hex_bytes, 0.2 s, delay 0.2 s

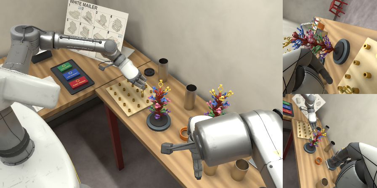R 112 571 364, 0 100 0, 10 0 99, 104, tips 9 -10 133, 25 112 135, 7 113 135, -11 113 131. L -30 870 925, 49 85 19, -50 9 86, 13, tips 15 -30 134, 16 -71 136, 7 -47 80, -11 -43 71. Base. Camera 960, -2 71 71, 100 3 0

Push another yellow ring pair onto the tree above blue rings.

800800800800800800000800800800800800800800800800800800800800800800800800800DFA800800800800800800800800800800800800800800800
